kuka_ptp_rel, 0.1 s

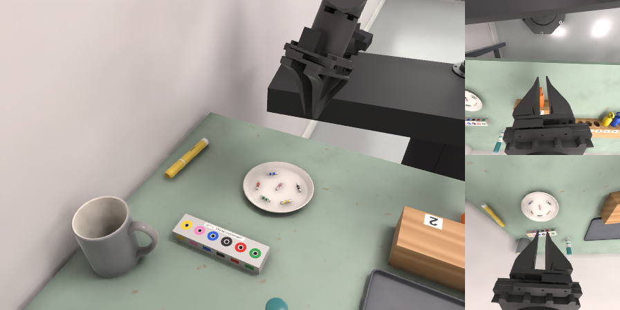R joints 3 -9 120 44 104 27, 356 -304 150, 42 -21 -88, 44 90 -1, 14. L joints 51 31 80 68 90 52, 272 -19 110, 0 -1 -100, -1 100 -1, 14. Camera 862 -247 489, -70 -28 -66, -35 94 -3

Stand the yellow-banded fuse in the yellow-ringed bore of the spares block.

R: PTP_REL {A1 1.49, A2 2.02, A3 2.39, A4 -5.64, A5 4.57, A6 4.18}
